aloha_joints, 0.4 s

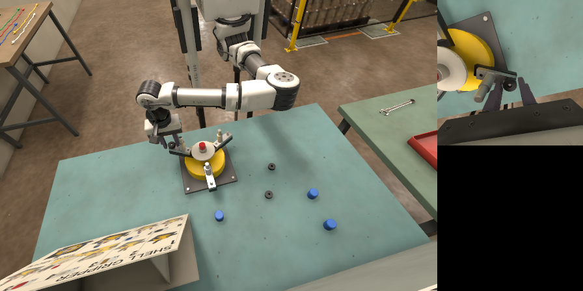R joints -11 95 85 118 83 93 75, 529 -317 107, 1 1 -100, -4 -100 -1, 34. Torso joints 638. Base. Camera 998 -224 679, -58 10 -81, 24 97 -5
[-0.196, 1.657, 1.482, 2.054, 1.457, 1.620, 1.316, 0.31, 0.638, 0.000, 0.000, 0.000]

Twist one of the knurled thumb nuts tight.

[-0.205, 1.709, 1.513, 2.052, 1.418, 1.563, 0.337, 0.31, 0.638, 0.000, 0.000, 0.000]
